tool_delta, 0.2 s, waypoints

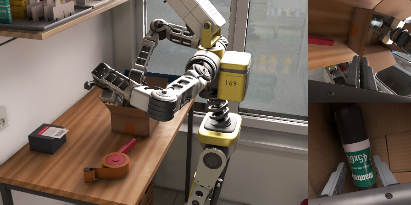R -119 831 1654, -18 98 12, 93 21 -30, 52. L -140 631 1377, 21 77 61, 25 -64 73, 4. Base. Camera 873, 0 42 91, 100 0 0

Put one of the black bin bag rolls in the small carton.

R499500461 L500500500500500500503 B500500500
